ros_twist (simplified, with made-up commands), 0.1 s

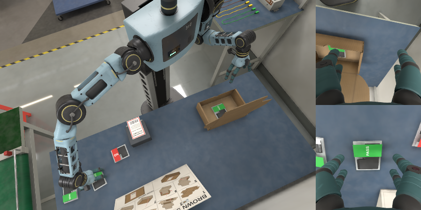R 215 -707 858, 0 1 -100, 21 98 1, 97, tips 19 -56 131, 19 57 131, -19 56 131, -19 -56 131. L 341 254 967, 27 -3 -96, 18 98 1, 112, tips 19 66 132, 19 -66 131, -19 -66 131, -19 66 131. Base. Camera 482 -403 1811, -34 22 -92, 67 74 -7

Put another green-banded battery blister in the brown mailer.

right_twist: {linear: {x: 0.004, y: 0.000, z: -0.093}, angular: {x: 0.00, y: 0.00, z: 0.00}}
right_gripper: {position: 0.089}
right_thumb: {thumb_x: 0.000, thumb_y: 0.009, thumb_z: 0.000}
right_index: {index_x: 0.000, index_y: -0.010, index_z: 0.000}
right_middle: {middle_x: 0.000, middle_y: -0.010, middle_z: 0.000}
right_ring: {ring_x: 0.000, ring_y: 0.010, ring_z: 0.000}
left_twist: {linear: {x: 0.003, y: -0.002, z: -0.001}, angular: {x: 0.00, y: 0.00, z: 0.00}}
left_gripper: {position: 0.112}
left_thumb: {thumb_x: 0.000, thumb_y: 0.000, thumb_z: 0.000}
left_index: {index_x: 0.000, index_y: 0.000, index_z: 0.000}
left_middle: {middle_x: 0.000, middle_y: 0.000, middle_z: 0.000}
left_ring: {ring_x: 0.000, ring_y: 0.000, ring_z: 0.000}
cmd_vel: {linear: {x: 0.000, y: 0.000}, angular: {z: 0.00}}
